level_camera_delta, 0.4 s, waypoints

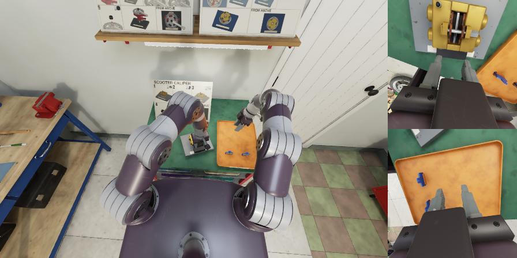R 274 772 510, -30 95 -8, 5 10 99, 36. L 36 821 409, 1 100 1, 97 -1 24, 42. Base. Camera 922, 0 84 54, 100 0 0

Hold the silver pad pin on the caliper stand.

R500500500 L504481517500543501489 B500500500
